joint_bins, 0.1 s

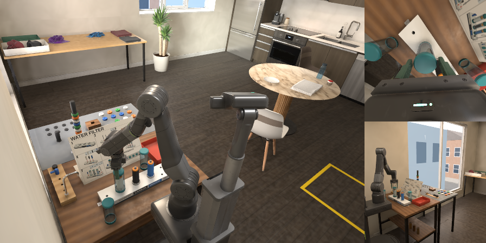R joints -43 28 107 0 44 -17, 382 208 185, 0 0 -100, 87 -50 0, 69. Torso joints 479. Base. Camera -510 480 1141, 66 -50 -56, -55 -83 8

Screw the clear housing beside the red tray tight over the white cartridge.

128 128 128 128 128 83 159 128 128 128 128
